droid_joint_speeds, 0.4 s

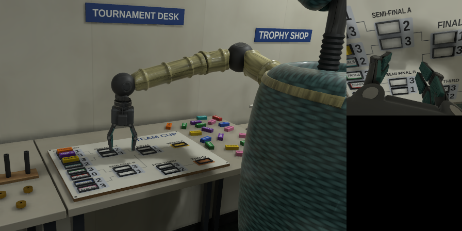R joints 103 20 74 97 101 77 -71, 728 80 60, 1 1 -100, -57 -82 -1, 70. Torso joints 548. Base. Camera -266 729 545, 71 -64 -29, -66 -75 5

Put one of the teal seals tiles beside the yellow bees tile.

[0.11, 0.51, -0.10, 0.57, -0.08, -0.04, 0.64, 0.37, -0.001, 0.000, 0.000, 0.000]
